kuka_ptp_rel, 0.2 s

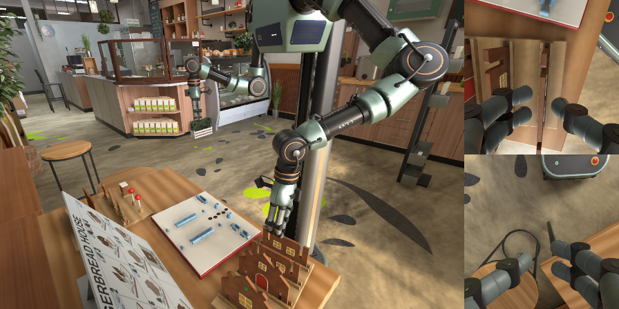R joints -2 -4 117 -5 -115 -92, 388 -223 260, 0 0 -100, 0 100 0, 17, tips 0 -18 146, 12 17 147, -12 17 147. L joints -34 43 101 35 -62 48, 255 445 107, 6 4 -100, -79 -61 -7, 18, tips 0 18 145, 12 -17 147, -12 -17 147. Torso joints 918. Base. Camera 493 872 546, -22 -88 -42, -97 26 -2

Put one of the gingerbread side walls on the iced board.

R: PTP_REL {A1 0.00, A2 0.04, A3 0.00, A4 0.05, A5 0.00, A6 0.02}
R: GRIP(17.7)
L: PTP_REL {A1 1.22, A2 -3.13, A3 -2.13, A4 -2.56, A5 0.60, A6 -1.79}
